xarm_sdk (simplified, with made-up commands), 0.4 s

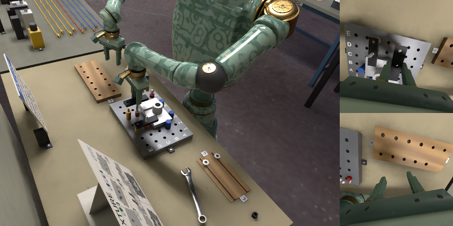R 305 -324 998, 1 0 -100, 26 -97 0, 56. L 378 -54 986, 0 1 -100, -18 -98 -1, 27. Base. Camera 871 563 1681, -54 -47 -69, -72 68 10
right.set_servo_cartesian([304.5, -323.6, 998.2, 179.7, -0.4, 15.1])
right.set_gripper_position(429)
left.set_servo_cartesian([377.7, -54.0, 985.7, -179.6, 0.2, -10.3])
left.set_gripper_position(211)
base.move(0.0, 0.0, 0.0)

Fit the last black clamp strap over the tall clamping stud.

left.set_servo_cartesian([375.5, -54.0, 984.7, -179.6, 0.2, -10.3])
left.set_gripper_position(126)
